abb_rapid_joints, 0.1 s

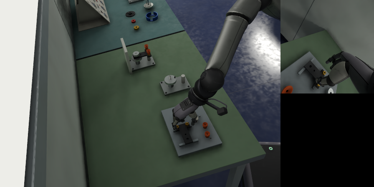R joints 124 1 50 89 91 38 -110, 535 129 75, 0 0 -100, 93 36 0, 32, tips 13 8 105, 13 69 105, 5 37 62, -9 34 56. Torso joints 670. Base. Camera 516 628 817, 19 -65 -74, -98 -12 -15
MoveAbsJ [124.3,0.6,50.1,88.6,90.9,37.6,-109.6], vmax, fine, tool0;
g_MoveTo 32.2;
Set_thumb [12.8,8.1,104.6];
Set_index [13.0,69.4,105.3];
Set_middle [4.8,36.5,62.1];
Set_ring [-8.5,33.8,55.6];
Set_torso [670.0];
Set_base [0.0,0.0,0.0];

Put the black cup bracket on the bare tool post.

MoveAbsJ [122.2,-0.8,47.5,89.1,86.3,35.1,-104.6], vmax, fine, tool0;
g_MoveTo 15.6;
Set_thumb [13.3,16.6,103.6];
Set_index [13.5,60.5,104.3];
Set_middle [4.8,36.5,61.0];
Set_ring [-8.5,33.8,54.6];
